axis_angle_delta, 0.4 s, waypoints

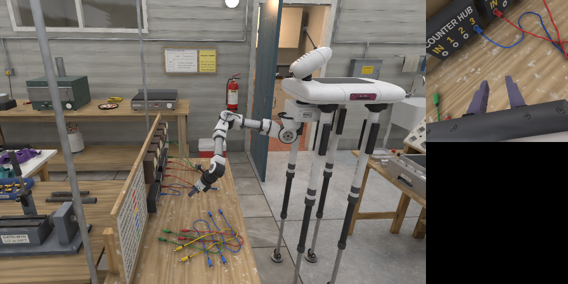R 797 178 108, 55 -32 -77, -54 -84 -3, 32. Base. Camera 806 1383 889, -9 -92 -37, -100 9 1

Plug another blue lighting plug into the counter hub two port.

position: -14.0 6.5 -3.5; rotation: -0.02 0.04 -1.00 27.7
base: 0.0 0.0 0.0
